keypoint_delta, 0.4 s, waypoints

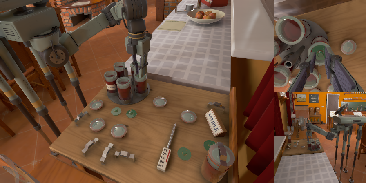R -16 375 566, 0 100 0, 79 0 -61, 21. Base. Camera 504, -5 66 75, 100 7 0

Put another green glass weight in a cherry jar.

R506483487485500511515499488 B500500500
